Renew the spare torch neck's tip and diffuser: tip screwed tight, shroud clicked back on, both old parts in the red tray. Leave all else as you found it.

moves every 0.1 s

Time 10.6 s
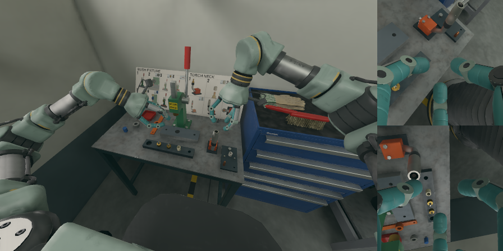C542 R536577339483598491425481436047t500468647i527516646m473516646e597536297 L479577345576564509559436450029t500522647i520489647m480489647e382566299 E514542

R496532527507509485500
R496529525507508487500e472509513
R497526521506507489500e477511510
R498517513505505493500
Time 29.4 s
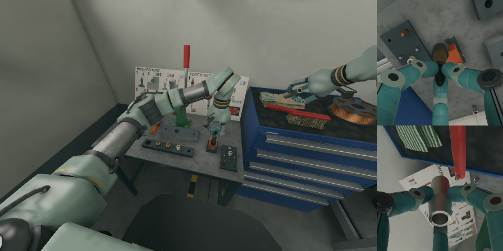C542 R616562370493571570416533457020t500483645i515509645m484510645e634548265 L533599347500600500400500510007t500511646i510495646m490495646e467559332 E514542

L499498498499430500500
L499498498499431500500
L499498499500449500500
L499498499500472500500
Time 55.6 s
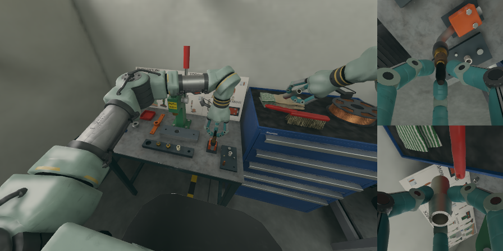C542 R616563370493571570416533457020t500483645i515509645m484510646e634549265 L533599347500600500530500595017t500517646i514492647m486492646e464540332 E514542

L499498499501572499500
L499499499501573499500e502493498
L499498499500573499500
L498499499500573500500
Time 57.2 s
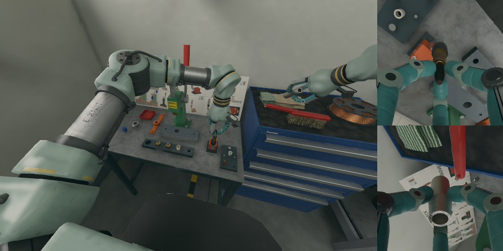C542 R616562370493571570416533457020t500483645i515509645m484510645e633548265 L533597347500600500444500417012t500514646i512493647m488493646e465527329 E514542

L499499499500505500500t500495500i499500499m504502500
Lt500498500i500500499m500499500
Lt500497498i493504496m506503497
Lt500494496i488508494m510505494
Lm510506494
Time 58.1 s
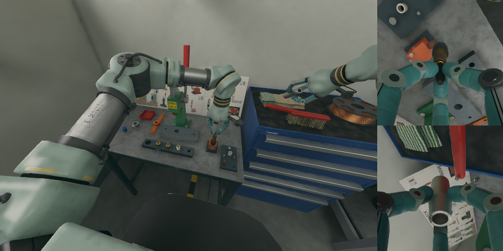C542 R616562370493571570416533457020t500483645i515509645m484510645e633548265 L533598347500600500468500405007t500512646i510495647m489494646e465529330 E514542

L498498498500428500500t500492496i488506493m511505494
L498498499499427500500i487507492m512507493
L498498499499427500500t500491495i485508491m513508492
L498498499499427500500
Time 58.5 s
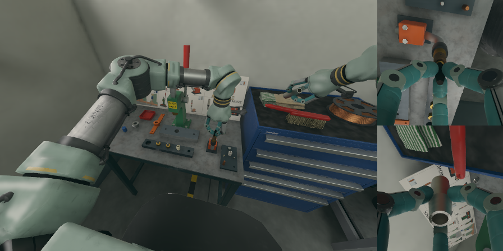C542 R616562370493571570416533457020t500483645i515509645m484510645e633548265 L533598347500600500551500414007t500511646i510495647m490494646e464531330 E514542

Rt499518491m525486484 L498498498500427500500
Rt499518491 L498498498500427500500e500511502
Rt499518491 L498498498500428500500
Rt499518490 L498498498499428500500
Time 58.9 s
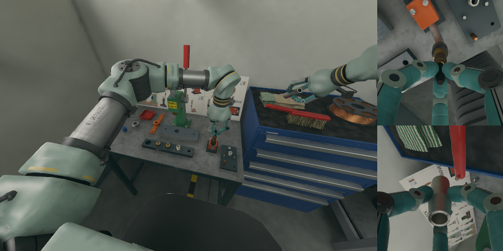C542 R616562370493571570416533457020t500482645i515509645m484510646e633548265 L533598347501600500598499483007t500512646i510495647m490494646e464533331 E514542

L499498498499427501500
L499498498499427501500
L499498498500427501500e504515502
L499498498500428500500
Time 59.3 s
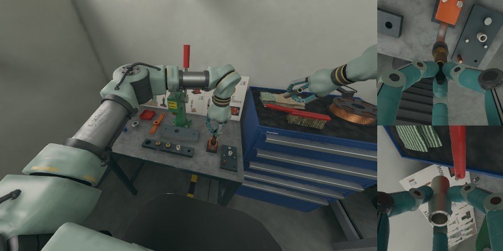C542 R616562370493571570416533457020t500482645i515509645m484510646e634548265 L533597347500600500577500564007t500512646i510495647m490495646e464536331 E514542

L499498498500427500500
L498498499500427500500t500490495i485506492m512507493
L499498499500427500500
L499498499500428500500
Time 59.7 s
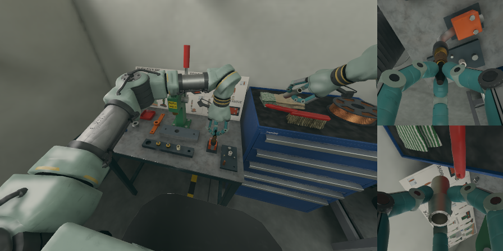C542 R616562370493571570416533457020t500482645i515509645m484510646e634548265 L533597347500600500502500600007t500512646i509495647m490495646e464541332 E514542

L499498499499428500500
L498499499499427500500
L498499499499427500500
L498499499500427501500e504518500
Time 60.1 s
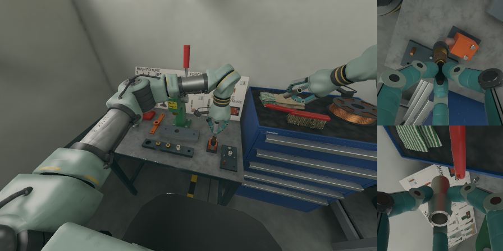C542 R616562370493571570416533457020t500482645i515509645m484510646e634548265 L533597347501600500425501566007t500511646i509494647m489495646e464545333 E514542

L499498499500427501500
L499498499500427501500
L499498499500438500500
L498499499500461500500
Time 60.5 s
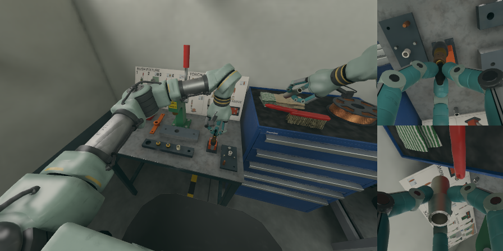C542 R616562370493571570416533457020t500482645i515509645m484510646e633548265 L533597347500600500401500488007t500511646i509494647m489495646e465551333 E514542

hold
hold
hold
Rt499518490i476487484m526487484 Li487508492m513506492
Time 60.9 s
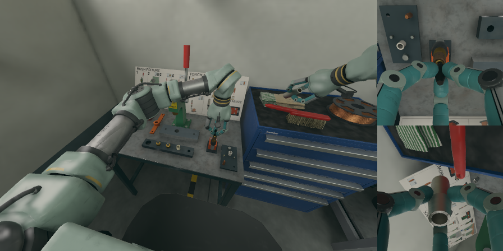C542 R616562370493571570416533457020t500482645i515509645m484510646e633548265 L533597347500600500404500474007t500511646i509494647m489495646e465552333 E514542

Rt499518490
Rt499518490
Rt499518490 L499499499
hold
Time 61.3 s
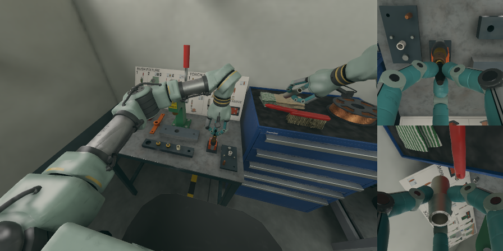C542 R616562370493571570416533457020t500483645i515509645m484510646e633548265 L533597347500600500404500474007t500511646i509495647m489495646e465552333 E514542

hold
L499495498
L499491498
L499485499
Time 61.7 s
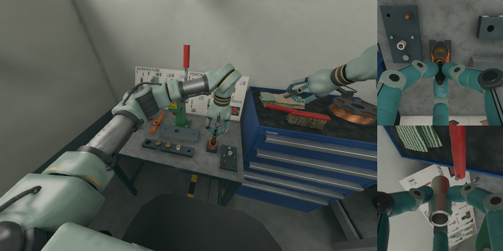C542 R616562370493571570416533457020t500483645i515509645m484510646e633548265 L533596347500600500404500474007t500511646i509495647m489495646e465551332 E514542

L499481499
L499478499
L498478499m513505493
L498484499
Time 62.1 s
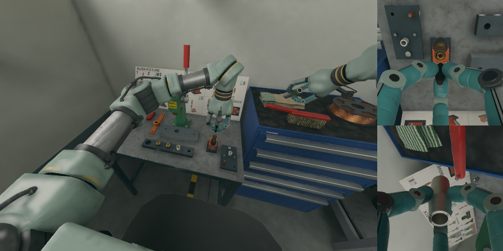C542 R616562370493571570416533457020t500483645i515509645m484510646e633548265 L533590347500600500403500474007t500511646i509495647m489495646e466546332 E514542

hold
hold
hold
L488499499502505500500
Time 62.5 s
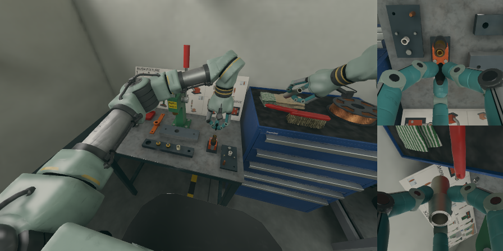C542 R616562370493571570416533457020t500483645i515509645m484510646e633548265 L533588347500600500403500474007t500511646i509495647m490495646e466545332 E514542

L475499500504512500500
L456500501506520501500
L443500501508527502500
L433501501509531504500
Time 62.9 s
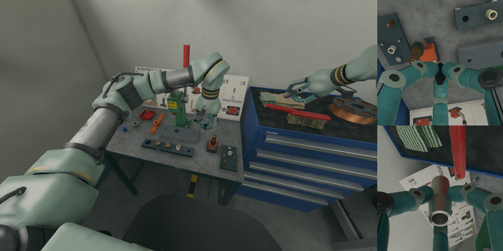C542 R616562370493571570416533457020t500483645i515509645m484510646e633548265 L519588347500600508400500498007t500511646i509495647m490495646e453544333 E514542

L430500501510534505500
L428501501510535507500
L429501502510535508500
L429502505510535510500
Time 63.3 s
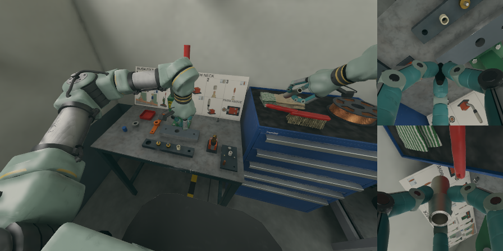C542 R616562370493571570416533457020t500483645i515509645m484510646e634548265 L495589349498598521408490538007t500511646i509495647m490495646e429541330 E514542

L429504509510535511500
L431507516511535512500
L435510523511533512500
L441513531512526511500
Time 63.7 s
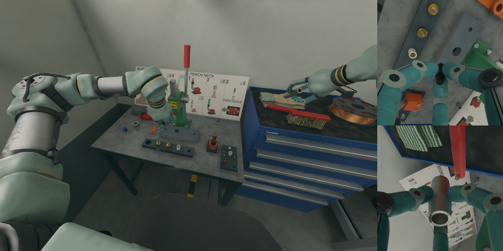C542 R617562370493571570416533457020t500483645i515509645m484510646e634548265 L472592355496594535433472569007t500511646i509495647m490494646e407539321 E514542

L446516539512520510500
L453519547513514509500
L459521552512512509500
L464522555512511508500
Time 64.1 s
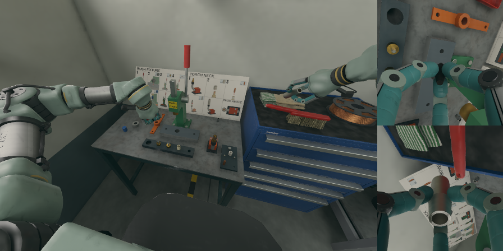C542 R617562370493571570416533457020t500483645i515509645m484510646e634548265 L456599372494587548450455574007t500511646i510495647m490494646e396544314 E514542

Rt499518490m525486483 L466522556512511508500
L467523556512510509500
L468523556512510509500
L468523557512510509500
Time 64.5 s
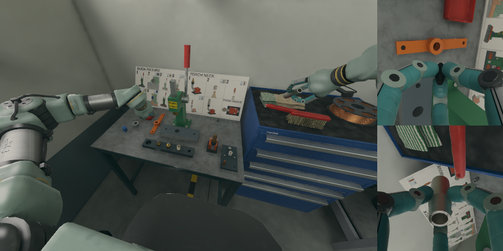C542 R617562370493571570416533457020t500483645i515509645m484510645e634548265 L444607392492579560465441573007t500511646i510495647m490494646e394551313 E514542

L468523557512510509500
L468523557512509510500
L469523556512509510500
L472521553511508510500
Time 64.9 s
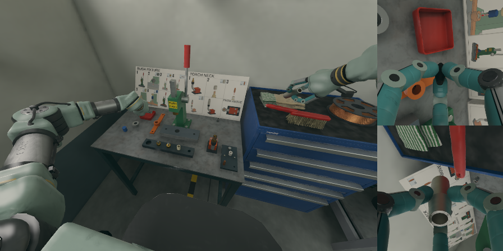C542 R617562370493571570416533457020t500483645i515509645m484510645e634548265 L433615412490570571481429568007t500511646i510495647m490494646e396558314 E514542

Rt499518490 L475518547510507509500
Rt499518490 L481513535508505507500
Rt499518490 L488509524506503504500
Rt499518490 L494504512504502502500i486506492m513506493
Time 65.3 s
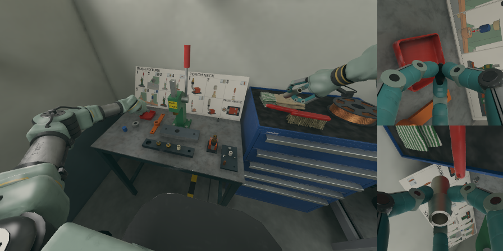C542 R616562370493571570416533457020t500483645i515509645m484510645e634548265 L426619424489563577491423563007t500511646i510495647m490494646e401564317 E514542

Rt499518490
Rt499518490
Rt499518490
Rt499518490
Rt499518490
Rt499518490
Rt499518490 L502498499
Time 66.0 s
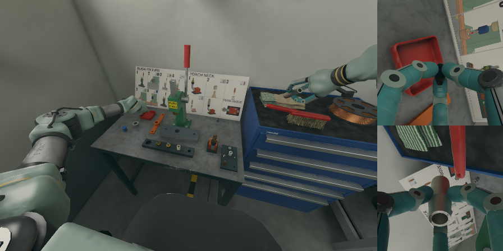C542 R617562370493571570416533457020t500483645i515509645m484510645e634548265 L426620425490562578492421561007t500511646i509494647m490494646e402565318 E514542

Rt499518490 Le505498503
Rt499518490 L502498498
Rt499518490
Rt499518490
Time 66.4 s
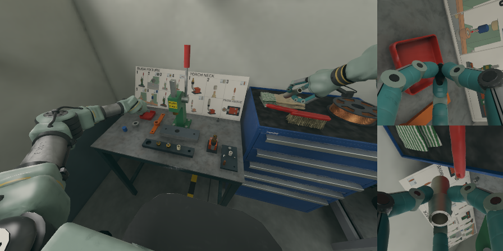C542 R617562370493571570416533457020t500483645i515509645m484510645e634548265 L426620425490562578492421561007t500511646i509494647m490494646e402564318 E514542

Rt499518490i477487484
Rt499518490 L500498499
Rt499518490 L500501502
Rt499518490 L500506509
Rt499518490 L499513515
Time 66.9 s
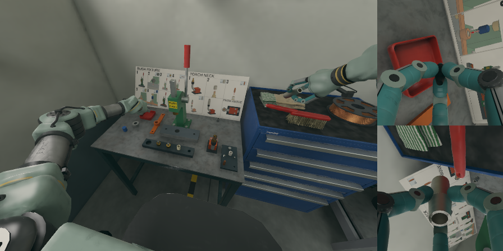C542 R617561370493571570416533457020t500483645i515509645m484510645e634548265 L426621428490562578492421561007t500511646i509494647m490494646e404565319 E514542

Rt499518490 L499518520
Rt499518490 L498520519
Rt499518490 L499517514
Rt499518490 L499515508
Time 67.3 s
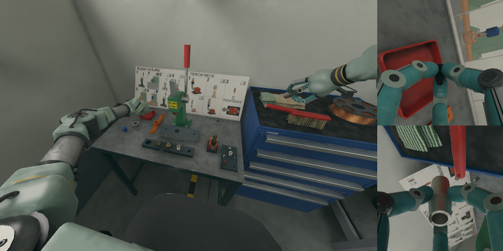C543 R616562370493571570416533457020t500483645i515509645m484510645e634548265 L426628434490562578492422562007t500511646i509494647m490494646e412570322 E514542

Rt499518490 L499513504
Rt499518490 L499513503m513507492
Rt499518490 L499513502
Rt499518490 L500511501t500495497i492504496m507504496
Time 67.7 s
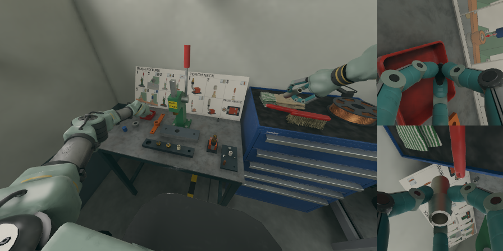C542 R617562370493571570416533457020t500483645i515509645m484510645e634548265 L425634436490562578492422561007t500511646i509494647m489494646e417573324 E514542

Rt499518490 Lt500499500i499500500m501500500
Rt499518490 L501502498t500501500i501499500m499499500
Rt499518490 Lt500503500i502499500m498499500
Rt499518490 L500498497t500504499i503498499m497498499
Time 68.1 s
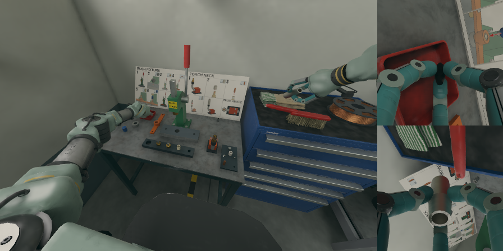C542 R616562370493571570416533457020t500483645i515509645m484510645e634548265 L425635436490562578492421561012t500513646i511493647m487493646e419575324 E514542

Rt499518490 Lt500503500
Rt499518490 Lm498499500
Rt499518490 Li503499500
Rt499518490 Lt500501500
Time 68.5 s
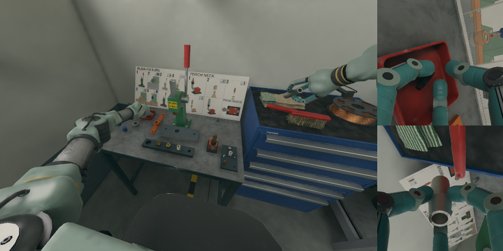C542 R616562370493571570416533457020t500483645i515509645m484510645e634548265 L425635436490562578492421561017t500516646i514492646m485491646e419575324 E514542

Rt499518490m525485483
Rt499518490
Rt499518490
Rt499518490 Lt500501500
Rt499518490 Lt500501501
Rt499518490
Rt499518490
Rt499518490
Rt499518490 L500498496
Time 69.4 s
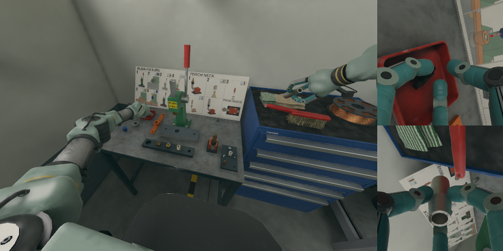C542 R616562370493571570416533457020t500482645i515509645m484510645e634548265 L425635436490562578492421561019t500518647i515491647m485491646e419575324 E514542

Rt499518490
Rt499518490
Rt499518490
Rt499518490
Rt499518490m525486483 L500497498
Rt499518490 L501488496
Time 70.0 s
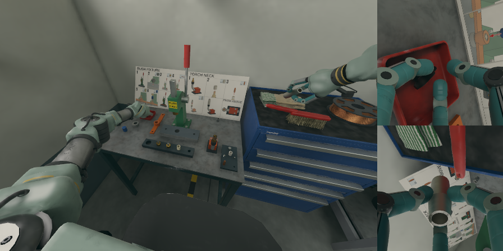C542 R616562370493571570416533457020t500482645i515509645m484510645e634548265 L425635436490562578492422561019t500518647i515491647m485491646e419575324 E514542

Rt499518490 L501477494
Rt499518490 L503468488499500500500
Rt499518490 L507466481498500499500t500501500m499499501
Rt499518490 L515467468495500499500e473473492
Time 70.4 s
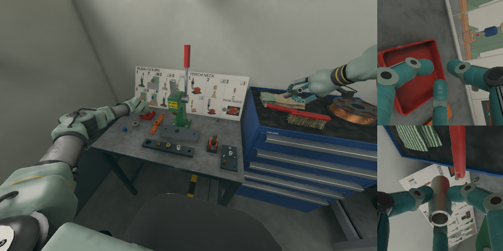C542 R616562370493571570416533457020t500482645i515509645m484510645e634548265 L427625432490563577491422562020t500518647i515491647m485491647e412569322 E514542

Rt499518490 L522470456492500499500i501499500m499499500e473470491
Rt499518490 L527472446490501500500t500501500e473469488
Rt499518490 L529473441489501500500t500501500i502499500m499499500e478471490
Rt499518490 L529473439488501499500
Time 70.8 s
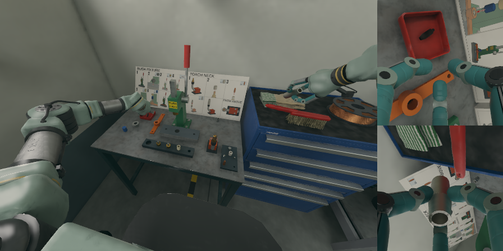C542 R617561370493571570416533457020t500482645i515509645m484510645e634548265 L436616414491571570492429570022t500519647i517490647m484490647e401558318 E514542

Rt499518490 L530473439488501499500t500502500i502499500m498499500
Rt499518490 L530473440488501499500
Rt499518490 L530473440488501499500
Rt499518490 L529473440488501499500
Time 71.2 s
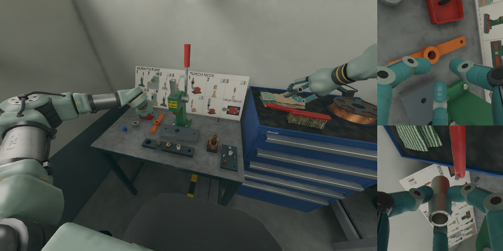C542 R617561370493571570416533457020t500482645i515509645m484510645e634548265 L446607394492579560491439579026t500521647i518490647m482489646e396549315 E514542

Rt499518490m525486484 L530473440488501499500t500501500i501499500m499499500
Rt499518490 L530473440488501500500
Rt499518490 L531473440488501499500t500502500i502499500m498499500e509475504
Rt499518490 L533474442487501499500
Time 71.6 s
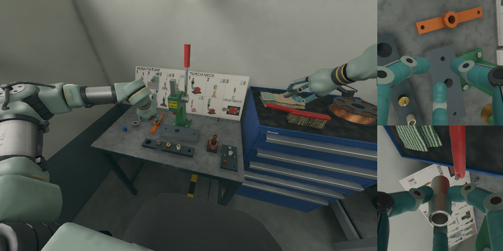C542 R616561370493571570416533457020t500483645i515509645m484510645e634548265 L456598373494587549491450586029t500522647i519489647m481489647e396542314 E514542

Rt499518490 L536475444487501499500
Rt499518490 L542477449487501499500
Rt499518490 L549479454487502499500
Rt499518490 L555482463487502499500
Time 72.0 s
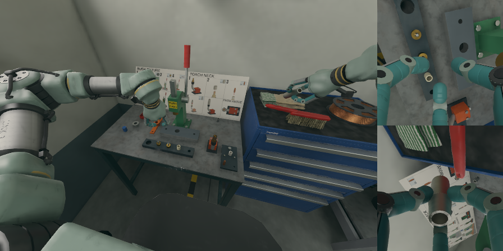C542 R617562370493571570416533457020t500483645i515509645m484510645e634548265 L471592356495593536492463593030t500523647i520489647m480488647e403535318 E514542

Rt499518490 L559486471487502499500
Rt499518490 L562490480488501499500
Rt499518490 L564493486488501499500
Rt499518490 L564495491489502499500
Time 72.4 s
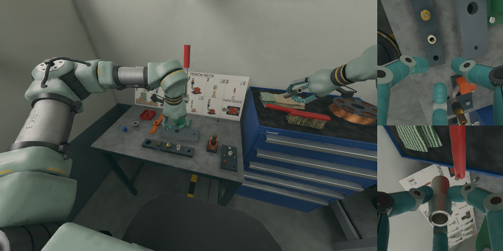C542 R616562370493571570416533457020t500483645i515509645m484510645e634548265 L489589350496597524493475597030t500523647i520489647m480488647e421531326 E514542

Rt499518490 L564496494489502498500
Rt499518490 L564497496490502498500
Rt499518490 L565497496490502498500
Rt499518490 L564497496490502498500
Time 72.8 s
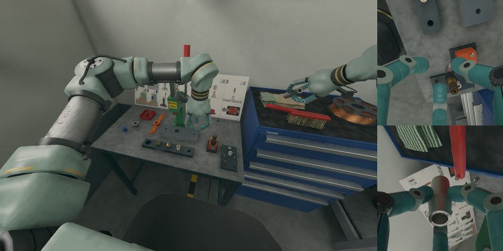C542 R616562370493571570416533457020t500483645i515509645m484510645e634548265 L515588348498599510496490599030t500523647i520489647m480488647e443531331 E514542

Rt499518490 L562498496490501498500
Rt499518490 L552503496492501498500
Rt499518490 L539510497494501499500
Rt499518490 L522517498
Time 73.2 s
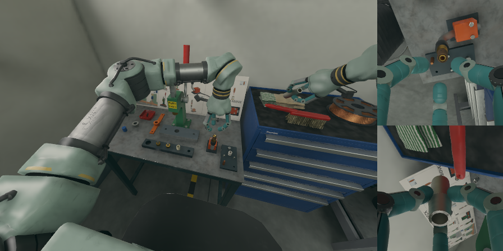C542 R616562370493571570416533457020t500483645i515509645m484510645e633548265 L532590347499600500497500600030t500523647i520489647m480488647e462533331 E514542

Rt499518490 L508521499499500499500
Rt499518490 L501516499
Rt499518490 L498508499
Rt499518490
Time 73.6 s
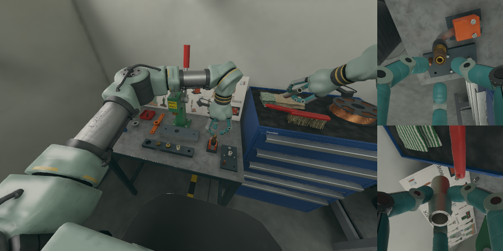C542 R616562370493571570416533457020t500483645i515509645m484510645e634548265 L534595347500600500497500600030t500523647i520489647m480488647e464537331 E514542

Rt499518490
Rt499518490
Rt499518490
Rt499518490
Rt499518490 L498499500
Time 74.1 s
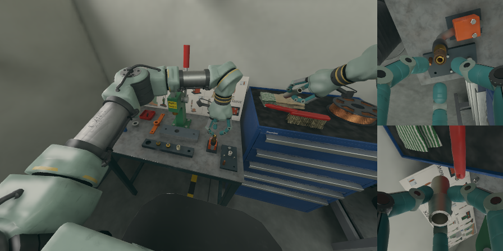C542 R616562370493571570416533457020t500483645i515509645m484510645e633548265 L534595347500600500497500600030t500523647i520489647m480488647e464537332 E514542

Rt499518490 L497499501
Rt499518490
Rt499518490 L497499500
Rt499518490
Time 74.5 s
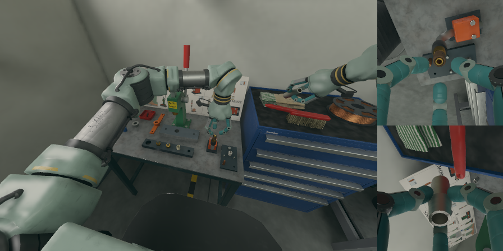C542 R616562370493571570416533457020t500483645i515509645m484510645e633548265 L533596347500600500497500600030t500523647i520489647m480488647e464537332 E514542

Rt499518490
Rt499518490
Rt499518490 L499500499
Rt499518490 L499505498
Rt499518490 L499511498
Rt499518490 L499516498
